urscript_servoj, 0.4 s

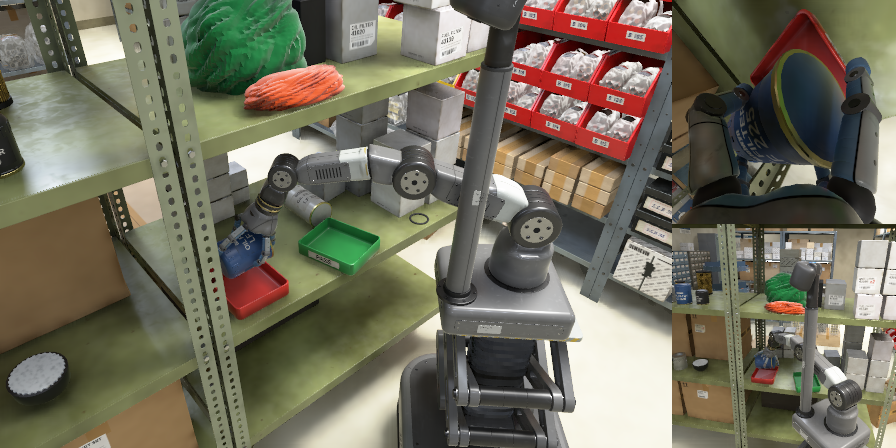R joints -90 63 37 2 53 -138, 17 638 129, -3 45 -89, -68 -66 -31, 85, tips 0 -50 123, 81 0 120, 0 48 123, -79 0 120. Torso joints 51. Camera -916 351 861, 82 6 -57, 8 -100 0
servoj([-1.5645, 1.0947, 0.6451, 0.0379, 0.9283, -2.4163])
rq_move(84)
set_thumb([0.000, -0.050, 0.123])
set_index([0.081, 0.000, 0.120])
set_middle([0.000, 0.048, 0.123])
set_ring([-0.079, 0.000, 0.120])
set_torso([0.051])

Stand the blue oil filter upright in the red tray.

servoj([-1.5134, 0.9305, 0.9402, 0.0227, 0.7675, -2.3380])
rq_move(114)
set_thumb([0.000, -0.022, 0.117])
set_index([0.079, 0.000, 0.121])
set_middle([0.000, 0.008, 0.111])
set_ring([-0.076, 0.000, 0.122])
